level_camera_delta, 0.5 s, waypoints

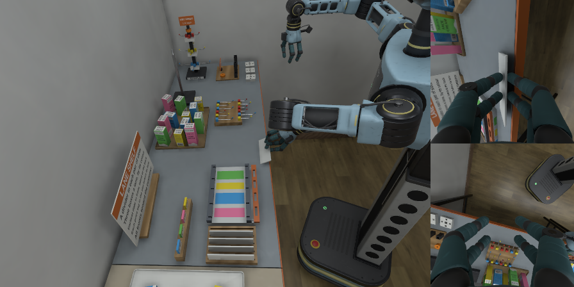R 293 600 1163, 0 100 0, 25 0 -97, 41, tips 19 -29 131, 19 29 131, -19 29 131, -19 -29 131. L 142 828 810, -76 64 6, 64 76 -6, 5, tips 18 14 131, 19 -7 131, -19 -7 131, -19 16 131. Base. Camera 1656, -8 70 71, 99 12 0

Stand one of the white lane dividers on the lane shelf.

R500500500500500500501t500500500i500501501m500501501r500499501 L500500500500500500495t500478489i500531478m500531479r500468482
